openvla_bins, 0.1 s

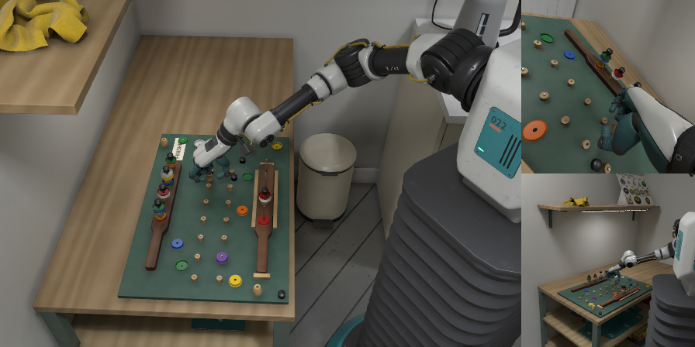R -135 19 1386, 2 71 71, -96 20 -18, 16, tips 17 25 106, 17 69 107, 7 44 74, -10 40 66, -22 39 59. Base. Camera 1048, 0 -70 -71

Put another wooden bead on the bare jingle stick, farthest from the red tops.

127 125 132 128 125 123 43 128 128 128 128 128 128 128 128 128 128 128 128 128 128 128 128 128 128
